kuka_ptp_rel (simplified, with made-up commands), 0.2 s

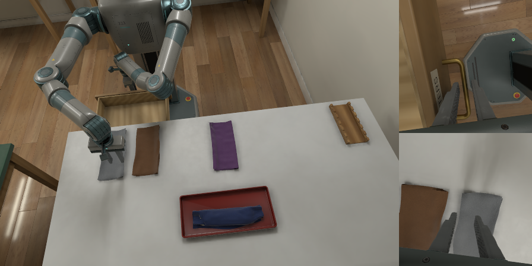R joints 95 15 -93 60 -89 94 -134, 758 -126 952, 0 -9 -100, -2 -100 9, 38. L joints 77 -15 -113 128 66 -87 57, 221 -107 756, 7 0 -100, -100 0 -7, 26. Torso joints 657. Base. Camera 1259 242 1934, -51 1 -86, 11 99 -6

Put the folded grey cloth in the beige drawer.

L: PTP_REL {A1 0.50, A2 -0.10, A3 0.78, A4 0.46, A5 0.78, A6 -0.34, A7 0.24}
